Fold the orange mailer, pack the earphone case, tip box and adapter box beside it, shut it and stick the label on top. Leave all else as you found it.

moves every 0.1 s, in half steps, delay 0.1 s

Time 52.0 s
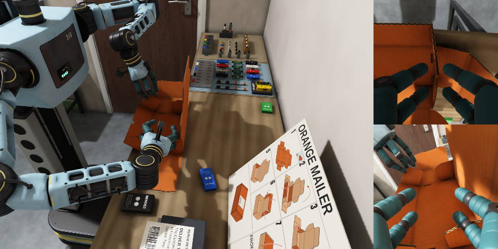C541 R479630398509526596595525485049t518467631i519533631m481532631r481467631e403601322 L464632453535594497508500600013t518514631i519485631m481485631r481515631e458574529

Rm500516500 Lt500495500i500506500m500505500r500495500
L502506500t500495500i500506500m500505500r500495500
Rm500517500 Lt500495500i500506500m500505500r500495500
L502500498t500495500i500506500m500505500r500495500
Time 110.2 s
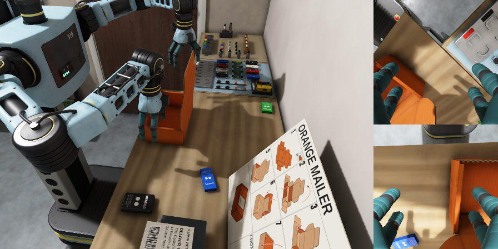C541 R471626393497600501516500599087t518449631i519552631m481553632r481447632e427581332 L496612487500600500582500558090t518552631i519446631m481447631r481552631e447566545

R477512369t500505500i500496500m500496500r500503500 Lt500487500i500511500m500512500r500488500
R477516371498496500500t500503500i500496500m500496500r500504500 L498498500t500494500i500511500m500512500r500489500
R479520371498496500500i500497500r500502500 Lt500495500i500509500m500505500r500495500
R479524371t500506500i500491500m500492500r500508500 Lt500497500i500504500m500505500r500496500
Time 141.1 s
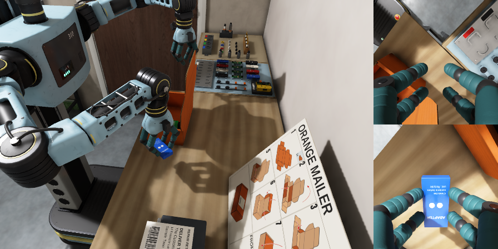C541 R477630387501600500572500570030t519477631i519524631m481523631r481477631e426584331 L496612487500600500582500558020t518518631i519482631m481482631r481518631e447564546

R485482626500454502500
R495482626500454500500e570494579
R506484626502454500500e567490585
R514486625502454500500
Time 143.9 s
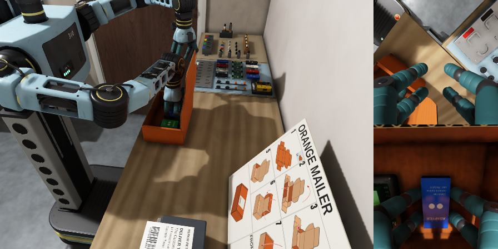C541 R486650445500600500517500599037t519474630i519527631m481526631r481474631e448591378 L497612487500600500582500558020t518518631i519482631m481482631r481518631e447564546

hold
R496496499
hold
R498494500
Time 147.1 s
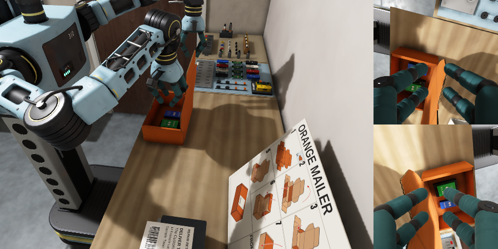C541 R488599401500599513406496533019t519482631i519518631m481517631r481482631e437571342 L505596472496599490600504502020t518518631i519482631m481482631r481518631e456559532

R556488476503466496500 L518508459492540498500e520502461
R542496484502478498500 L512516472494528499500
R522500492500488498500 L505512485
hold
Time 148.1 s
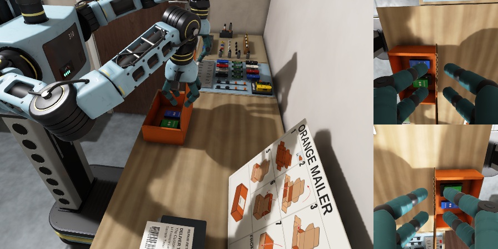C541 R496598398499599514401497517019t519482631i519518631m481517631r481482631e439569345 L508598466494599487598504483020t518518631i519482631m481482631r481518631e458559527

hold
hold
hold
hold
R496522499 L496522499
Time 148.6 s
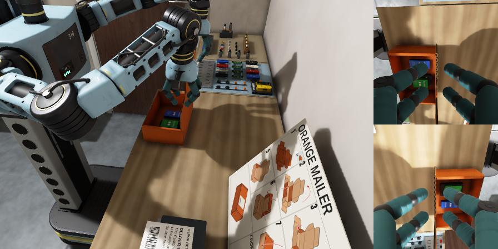C541 R496598398499599514401497517019t519482631i519518631m481517631r481482631e439569346 L507598466494599487598504483020t518518631i519482631m481482631r481518631e458559527

R496544499t500504500i500496500m500496500r500505500 L496544501t500495500i500505500m500504500r500495500
R496558499 L496556501
R498552500t500504500i500496500r500505500 L496550501t500494500i500505500m500504500r500495500
R496536499t500504500i500496500m500496500r500505500 L496534499t500494500i500505500m500504500r500495500
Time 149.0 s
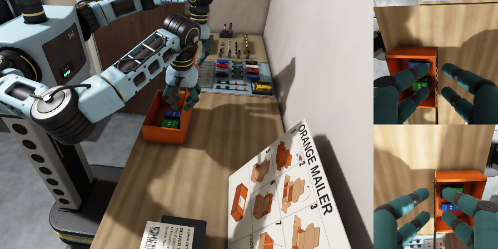C541 R496604398499599514401497517013t519486631i519515631m481515631r481486631e439573344 L507605466494599487598504483012t518514631i519486631m481485631r481514631e458563529

R496520499t500504500i500496500m500496500r500505500 L496520501t500495500i500505500m500504500r500495500
R496508501500502500500t500504500i500496500m500496500r500505500 L496510501500498500500t500494500i500505500m500504500r500495500
R496502501500506500500t500504500i500496500m500496500r500505500 L496504501500492500500t500494500i500505500m500504500r500495500
R491500502500520500500t500504500i500496500m500496500r500505500 L492500500500480500500t500498500i500505500m500504500r500495500
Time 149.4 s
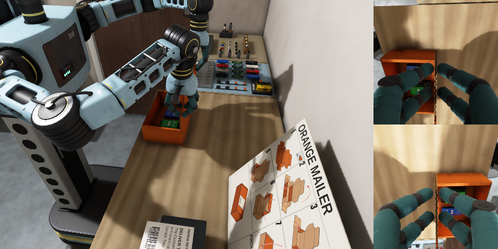C541 R495608398499599514402496517004t519490631i519511631m481511631r481491631e438574344 L507608466494599487599504483001t518508632i519491631m481489631r481509631e458564529

R487498504498534500500t500504500i500496500m500496500r500504500 L487500502500466498500t500500499i500501499m500504500
R483498505498544500500t500499500i500498500m500501500r500500499 L484500501500456498500t500495498i500506497m500504498r500496498e491492515
R482498507498548500500t500505498i500492497m500491496r500509496e490494488 L482500500502452500500t500488495i500514493m500513494r500488494
R482500507500550500500t500511494i500484492m500482491r500518491 L482498498502450500500t500482491i500522488m500521488r500480488
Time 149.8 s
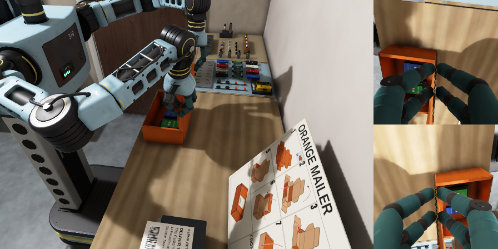C541 R494608398502599513406497535001t518491631i519508631m481510631r481493631e437574342 L505608466497599487600503502000t518507632i519492631m481490631r481506631e457563532

R484498509500550500500t500517491i500479487m500476486r500523486 L480498496502450500500t500482491i500524487m500524487r500479488
R484498509500550502500i500481488r500521487 L481498494500450500500
R485498511498550502500t500515492i500481489r500520488 L481498494500450500500t500483491m500523487r500481488
R485498511498550502500 L481498492500450500500i500523487
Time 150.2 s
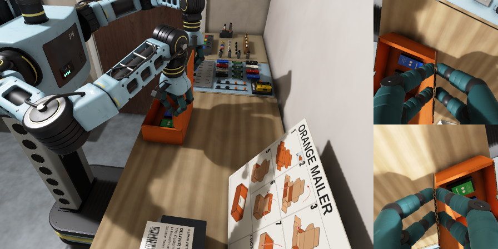C541 R492608400505599512420497560000t519493630i519506630m481509631r481496630e436573341 L503608466501599487595503530000t519506631i519493631m481491631r481505630e455562534

R487498514498548500500 L484498491502450500500
R487498514498548500500 L484498489502450500500
R487498516498550500500 L484498489502450500500e499486496
R489498516500550502500 L484498487500450500500
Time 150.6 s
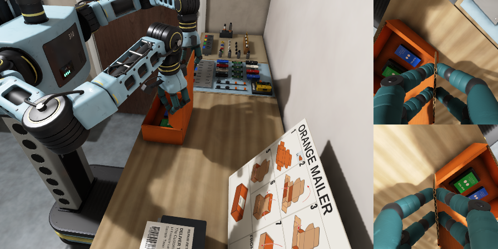C541 R490608401508599509440498580000t519493630i519506630m481508630r481495630e436573341 L501608465504599489583502556000t519506631i519493631m481492630r481505630e455561534

R491498516500550500500 L484498487500452500500
R493498517500550500500 L485498485500452500500
R493498517498550500500 L487498485502452498500
R492498519498548502500 L487498483502450498500
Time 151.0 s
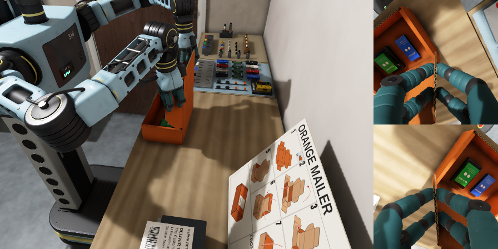C541 R489608404510599506466498594000t519493630i519506630m481508630r481495630e437573342 L499608463507599492564502577000t519506631i519493631m481493630r481506630e455559533

R492498519498548500500e511490516 L487498483500450498500
R490500520499548496500e508492512 L485498485499452496500
R486502520498548489500e505492507 L480500486498454489500
R482504521499546485500e503496505 L474504487497454485500
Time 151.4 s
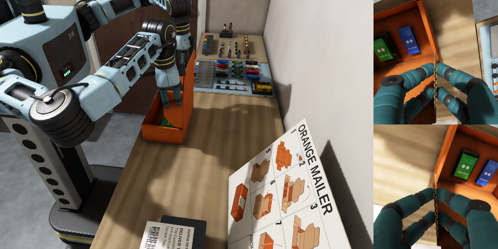C541 R487608406512599501493500600000t519493630i519506630m481508630r481495631e439571344 L497608461511599495540500592000t519506631i519493631m481493630r481506630e455558532

R477506522500544482500e500496500 L472506486494456480500
R475508522499540475500 L468508487493458476500
R476512518500536469500 L470512488489462471500m500520488r500478487
R488516508499528465500 L481516484489470465500
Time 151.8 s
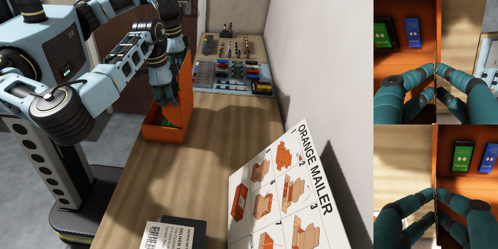C541 R484609409523597496518500598000t519493630i519506630m481508630r481494631e438571344 L493609459523597497515500599000t519506631i519493631m481493630r481507631e454556534

R505520495498518459500m500479488r500522487 L495520476489476461500
R522526482496506456500 L510526471491484455500
R534532474495498452500 L521532467491490453500e512506480
R537536469493494452500 L525536466492494449500e515508475
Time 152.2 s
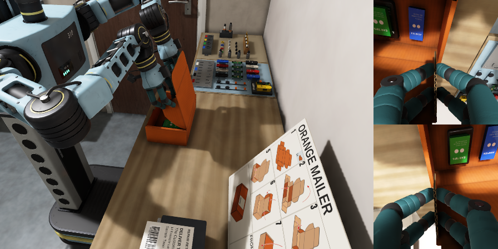C541 R486612408544589491528496596000t519493630i519506630m481508630r481494631e436573341 L493613457544590496501504600000t519506631i519493631m481493630r481507631e455557533

R539540467494492450500 L527538465494496450500
R542542465491488451500 L529540467496498450500
R544544464491486451500 L531542467500500451500
R544544462489484453500 L531542467502504451500
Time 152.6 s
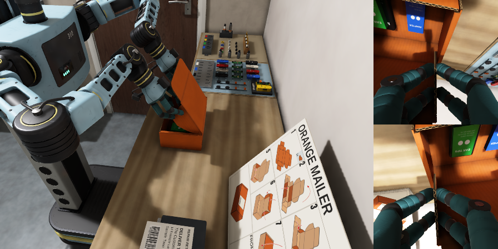C541 R493618403567574491522492597000t519493630i519506630m481508630r481495630e431577335 L498619452567574495499507600000t519506631i519493631m481493630r481506630e458559527

R544546462487482455500 L533544468505506452500
R540546465484482456500 L528544473508508451500
R530546471484484458500e476532485 L523542478507508453500e522534439
R518534481488490469500 L513530484507506467500e515524454
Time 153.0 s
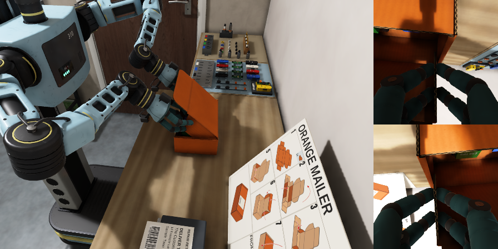C541 R500625397584554493511495599000t519493630i519506630m481508630r481495630e426583330 L504625447584554495503504600000t519506631i519493631m481493630r481506631e463565518

R508520491491494482500 L506516491504504480500
R502508498
hold
hold
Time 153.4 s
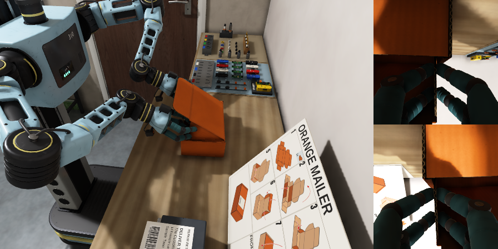C541 R502628395590544494508498600000t519493630i519506630m481508630r481494631e425585330 L505628446590544495505502600000t519506631i519493631m481493630r481507631e464567515

hold
L500498502502504498500t500491496i500512494m500510495r500488494
L499496504504506499500t500499500i500499500m500499500r500501500
L497494505506506499500t500502500i500498500m500498500r500502500
L489488504t500504500i500496500m500496500r500504500
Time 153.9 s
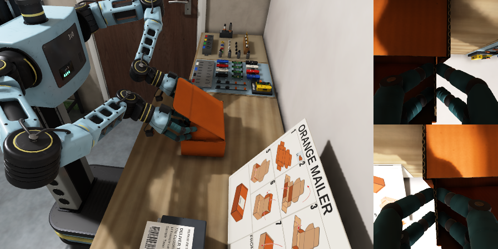C541 R502628395590544494508498600000t518493630i519506630m481508630r481494631e425585330 L505628446590544493507500600000t519507632i519490631m481491631r481508631e463566516

L471478504t500509500i500493500m500492500r500508500
L452466505500502500500t500510499r500509500
L445464507495508503500t500507499m500496501r500505500
L454470517490516508500t500502500
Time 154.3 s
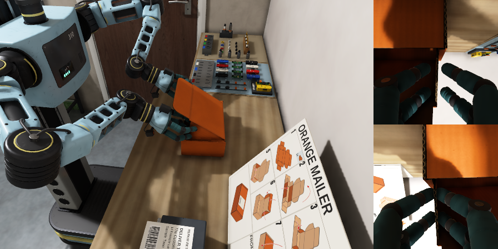C541 R502628395590544494507498600000t518493630i519506630m481508630r481495630e425585330 L499624447589544492509500600017t519517631i519484631m481484631r481516631e462564518

L480482549485526513500t500499500
L505492578482532517500
L529494581480536518500e392518672
L545488560478538518500e395530640
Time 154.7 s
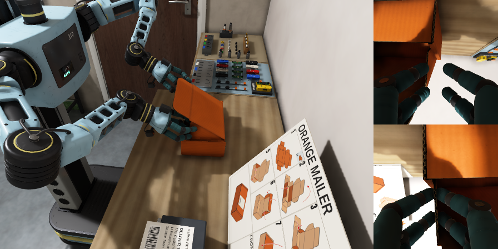C541 R502628395590544494507498600000t518493630i519506630m481508630r481495630e425585330 L498622456582550474525510596017t519516631i519484631m481484631r481516631e451563540

L561480531478538518500e421526588
L570476508478538516500m500499500
L573476492480536516500
L571478482480536518500t500506500i500494500m500493500r500506500e506478491
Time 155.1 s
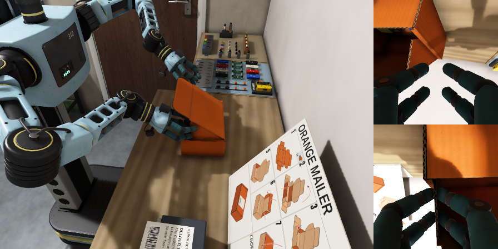C541 R502628395590544494507499600000t518493630i519506630m481508630r481495630e425585330 L509619459569554451543524587017t519516631i519484631m481484631r481516631e441565552

L565480472480534518500t500508500i500492500m500491500r500508500e525462468
L560482463477532514500e540418433
L558480467480526508500t500509500i500491500m500491500r500509500e541392408
L545486476486522507500r500507500e535414417
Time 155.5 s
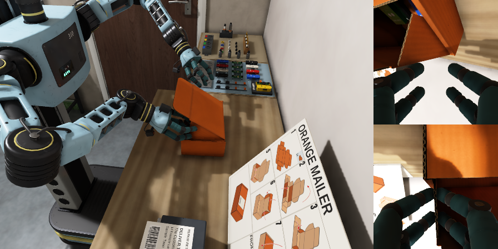C541 R502628395590544494507499600000t518493630i519506630m481508630r481495630e425585330 L519617453553552433555539574034t519525631i519475632m481475631r481524631e446555543

L532494484492518509500e526458442
L520502482494518511500e526496462
L520506480494516511500t500503500i500496500m500496500r500504500e527512469
L527506469489520512500t500505500i500494500m500494500r500506500e536528462
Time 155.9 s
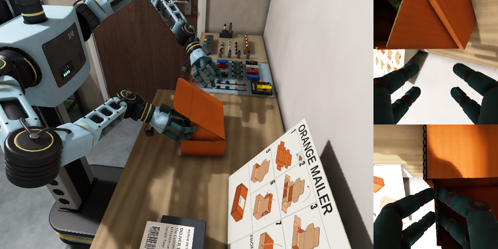C541 R502628395590544494507499600000t518493630i519506630m481508630r481495630e425585330 L524616450543551426560545566044t519530631i519470632m481470631r481530631e450550535

L535512456485528513500t500503500i500496500m500497500r500503500e548550453
L537520446481532515500t500508500i500491500m500491500r500509500e556572444
Rt500512494i500483491m500481490r500519490 L536528440480536516500t500503500i500496500m500496500r500503500e556592436
R498500500t500505498i500493497m500492497r500508497 L528536440480536518500t500508500i500491500m500491500r500509500e551606427
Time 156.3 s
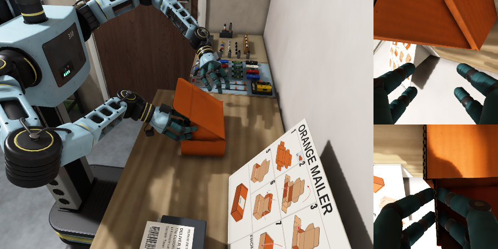C541 R502628395590544494507499600000t518493630i519506630m481508630r481495630e425585330 L530619442525547415566556550058t519537631i519463632m481463632r481537631e458559527

R496500501496500499500t500499500i500501500m500501500r500499500 L522542441480534518500t500506500e548614412
R493496503t500497500i500503500m500503500r500497500 L511546445481530515500
R489494504t500495500i500504500m500504500r500495500 L500546451485522511500i500498499
R473482503t500493500i500507500m500507500r500491500 L493534464491514506500
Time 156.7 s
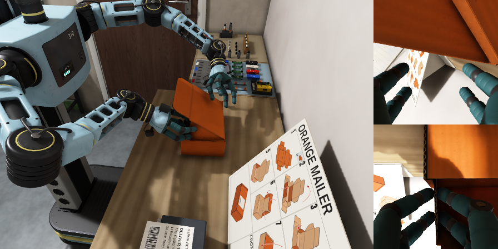C541 R502628396590543493507500600003t518490630i519509630m481511631r481491631e425585330 L532626432504539408568566531069t519543631i519457632m481458632r481542631e465576513

R452468505t500500501i500499501m500498501r500499500
R438460506506504501500t500503501i500497501r500499500
R433462509514510503500 L496502499
R445468518524516503500t500505500i500495500m500494500
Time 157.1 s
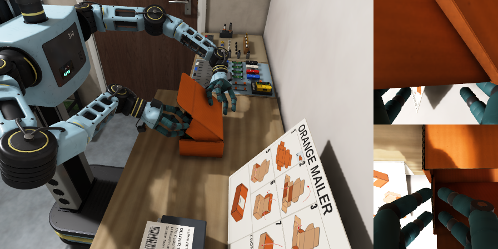C541 R493623396589544493509498600003t518490631i519509631m481510631r481488631e423584328 L531628430500537407567568528072t519543631i519455631m481457632r481543631e465580509

R462474529532522502500t500505500i500495500m500494500 Li500503501
R480478539538524504500t500502499i500497499m500497499r500502499
R491480545540526504500t500507496i500488494m500489494r500513495 Li500504501
R495482546540526504500t500511494i500483491m500485491r500518492e544512545
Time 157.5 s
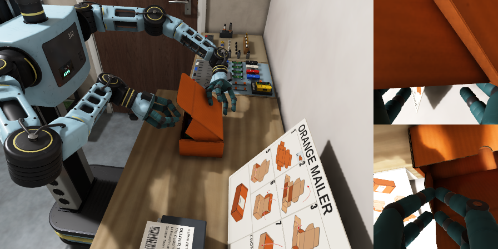C541 R488619402587548491522479595000t518493631i519506631m481504630r481490630e427586332 L532628430500537407567569528072t519543631i519455631m481457632r481543631e465580509

R495482546540528504500t500504499i500494498m500496499r500506499 Li500505501
R495480546538528502500i500495498m500497499r500504499
R493478546538526502500t500502499i500496498m500498499r500503499 Li500506501
R489476543538526502500 Li500506500
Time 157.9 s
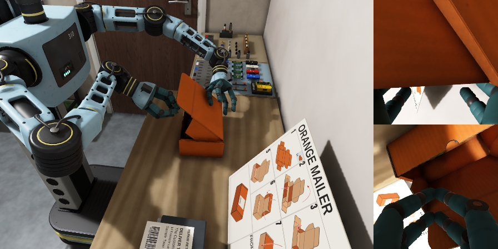C541 R488616409585552488537459583000t518493631i519506631m481504631r481491630e434588340 L532628430500537407567569528071t519543631i519455631m481457632r481543631e465580509

R488474540540526504500
R486472538540526504500 Li500506500
R486468538540526504500
R489466536540526504500
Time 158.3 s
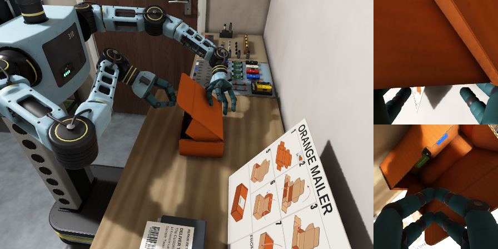C541 R486611416582556488549443566000t518493630i519506631m481505630r481492630e438591347 L531628430500537407567569528071t519543631i519456631m481457632r481543631e465580509

R489464535540526504500t500502499 Li500506500
R493464533538526502500i500496498e520506543
R493466533538526502500e520494541
R497474526528520502500
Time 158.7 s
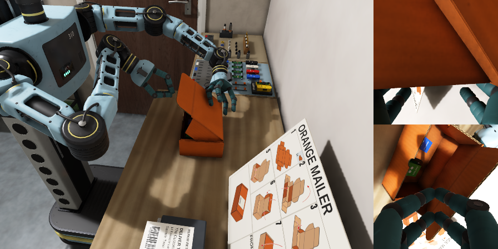C541 R485606422579561489559431543000t518493630i519506631m481505630r481492630e442593354 L532628429500537407567569528070t519543631i519457631m481457632r481543631e465580509

hold
hold
R498498500
hold
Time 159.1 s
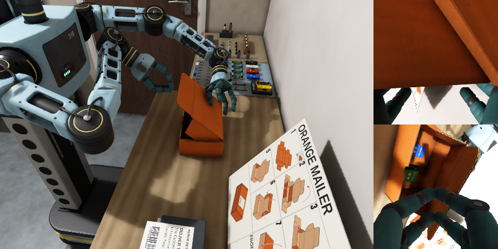C541 R484604424578562490561429535000t518493630i519506631m481505630r481492630e443592357 L532628429501537407567569528070t519543631i519457631m481457632r481543631e465580509

hold
R500488510514508501500e505488505 Li500506500
R502476521526516501500e511478516
R506468532536524503500t500502499e517470528
R509466536538526504500i500497498e518470532
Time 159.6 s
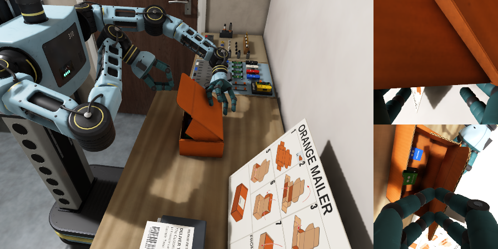C541 R485601426577564491564426522000t518493630i519506631m481505630r481492630e445589359 L532628429501537407567569528070t519543631i519457631m481457632r481543631e465580509

R515472536540526504500e515470529
R520478531538524504500e510472520
R516484522528518502500e506480509
Li500505500
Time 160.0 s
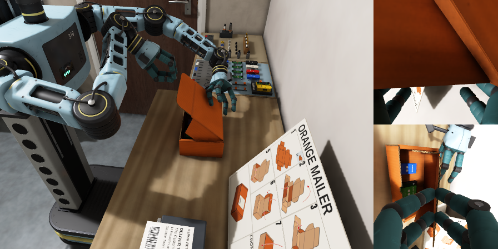C541 R488597432574567494567426497000t518493630i519506630m481505630r481492630e447585363 L532628429501537407567569528069t519543631i519457631m481457632r481543631e465580509

hold
hold
hold
R507510497e499490496 L494498499500500502500
R515520497500502500500e498488489 L493498496499498504500
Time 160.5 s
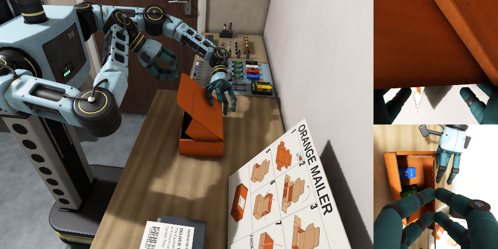C541 R488597432574567495567426495000t518493630i519506630m481505630r481492630e447584363 L532628429501537407567569528069t519543631i519457631m481457632r481543631e465580509

R517522495e498486489
R513520496 Li500503500
R500522498 L494500499
R488526500 Li500502500
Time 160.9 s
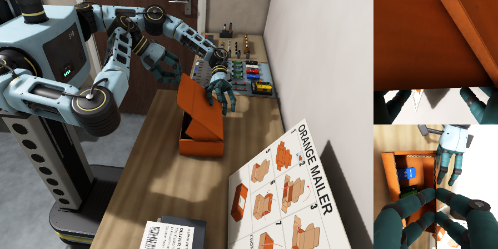C541 R491601432574567494567426494000t518493630i519506630m481505630r481492630e447582362 L531628429500537407565570528067t519543631i519459631m481457632r481543631e465580509

R478536500 Li500501500
R473546501t500503499i500494498m500494497r500507497 L498500500501502496500
R471558500t500503499 L498500500i500499500
R473566501i500494498 Li500497500
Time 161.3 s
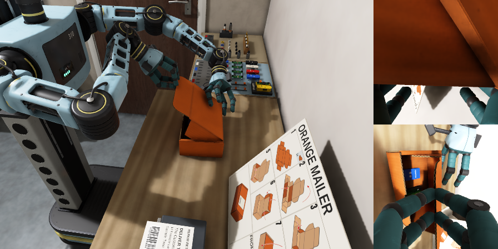C541 R488606432574567494567426494000t518494630i519504629m481504630r481492630e446586361 L531628429500537407566569528067t519543631i519460631m481457632r481543631e465580509

R488558500t500504499m500494498
R504544499
R519530498i500494498
R525524497t500506498 Lt500497500
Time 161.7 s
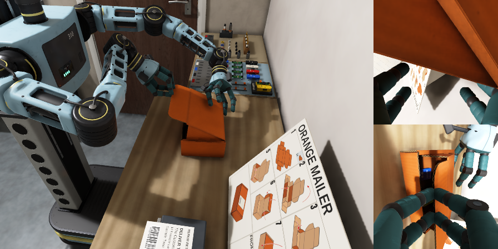C541 R485615432574567494567426494000t518493630i519504630m481502629r481493630e445590361 L531628429500537407568568527072t518546631i519458631m481457632r481543631e465580508

R525528497 Lt500495501
R523536498e496508497 Lt501493501
R523544498e496510497 L492502498500498502500t501493501
R523548496 L493502496500498500500t501493500
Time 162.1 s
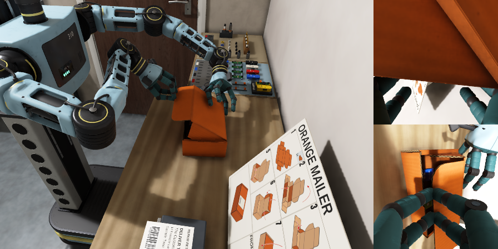C541 R488619432574567494567426494000t518492631i519502629m481502629r481493630e445591360 L531628429500537407568568527072t518546631i519458631m481457632r481543631e465580509

R525546495 L491500496498500498500t501493500
R527542495i500495498m500494498 L490500498499502496500t501496500i500505500m500504500r500496500
R525534497t500508497i500493497m500493497r500508497 L490500498500502492500t500494500i500511500m500509499r500490500
R521526498i500492496m500491496r500510496 L490500500500504490500t500495500
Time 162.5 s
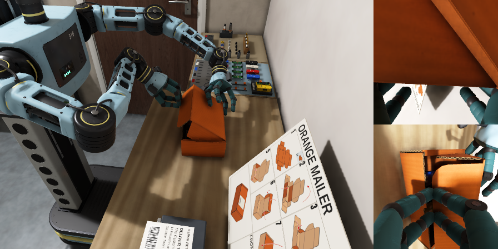C541 R492627432574567494567426494000t518492631i519503630m481503630r481492630e444594360 L531629429500537407570566527069t519544631i519458631m481459632r481541631e465579510

Rt500510496i500490495m500490495r500512495 Lt500497500i500506500m500504500r500496500
Rt500511495i500489495m500489494r500513494 Lt500498500i500502500m500499500r500501500
R500502498t500512495i500488494m500488494r500514494 Lt500499500i500501500m500496500r500504500
Rt500512494i500487493m500487493r500515493 Li500499500m500496500r500504500
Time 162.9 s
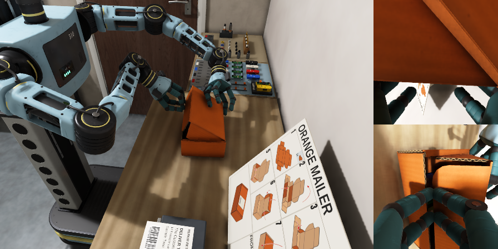C541 R494629432574567494567426494000t518492631i519502630m481503630r481492630e444594360 L530628429500537407573563526066t518544631i519462631m481464631r481535631e465579510

Rt500513494i500486493m500486492r500516492 Lt500499500m500496500r500504500
R500500498t500507497i500494498m500494497r500507497 Lt500499500i500499500m500497500
R505500497t500503499i500499500m500499499r500503499 Li500499500m500497500r500503500
R511502496500498500500t500503498i500499499 L494502499500500498500
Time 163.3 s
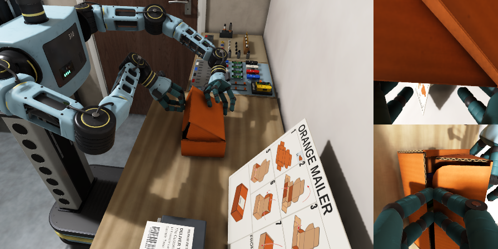C541 R495629432574567494567426494000t518491632i519503630m481503630r481491631e444595359 L530628429500537407573563526067t518545631i519461631m481460631r481540631e465579510

R515504495500496500500i500499499r500503498 L492502500499502494500t501500500i500498500
R515506495r500503498 L490504500500504488500
R511506496i500499499m500499499 L487506502500508482500
R507504497t500503499 L485506501501510476500m500499500
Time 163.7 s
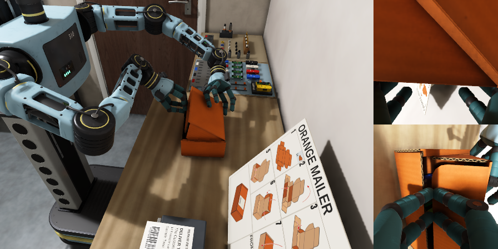C541 R497630431574568495567426495000t518491631i519503629m481503629r481490630e443595359 L529629429501537407576560524068t519545631i519461631m481459631r481541631e465579512

Rr500503499 L485506503501510476500
R502500498i500500499 Lt500498500i500497500r500501500
Ri500501500 Li500496500m500499500r500502500
Li500495500
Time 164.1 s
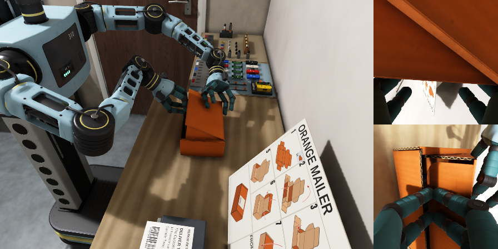C541 R497631431574568496567426496000t518491631i519503628m481502629r481490631e443595359 L528629429501537407583552521066t519544631i519461631m481458631r481541631e465579513

Li500494500
Rt500502498 Li500494500
R500496500 L493506503501502496500i500493500
R496494501t500502499 L491506504502504490500i500493500
